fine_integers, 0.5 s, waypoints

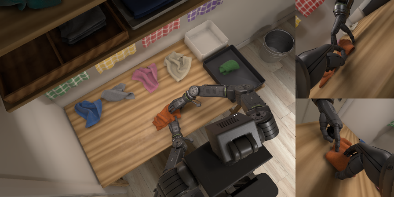R 451 -61 822, 3 24 -97, 10 96 24, 62, tips 13 3 105, 18 77 105, 3 78 105, -11 76 103, -23 77 91. L 375 -5 806, 35 -13 -93, -87 32 -37, 0, tips 28 -65 79, 24 -92 102, 5 -34 54, -8 -32 49, -19 -32 46. Base. Camera 57 228 2288, 36 -11 -93, -51 -85 -10
45113,-6137,82213,1639,31006,3803,6220,1287,274,10450,1772,7724,10532,325,7784,10514,-1066,7573,10251,-2316,7692,9105,37482,-499,80558,-16546,23654,-4562,0,2760,-6520,7900,2420,-9227,10235,488,-3371,5409,-820,-3185,4930,-1869,-3168,4552,0,0,0

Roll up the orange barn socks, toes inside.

45165,-5544,82099,1639,30912,4353,4776,1295,1017,10455,1768,6865,10530,326,6975,10511,-1064,6857,10250,-2324,7039,9193,37484,-503,80561,-16550,23657,-4573,0,2758,-6515,7896,2418,-9223,10238,485,-3372,5400,-817,-3173,4944,-1861,-3169,4547,-8,-8,-1
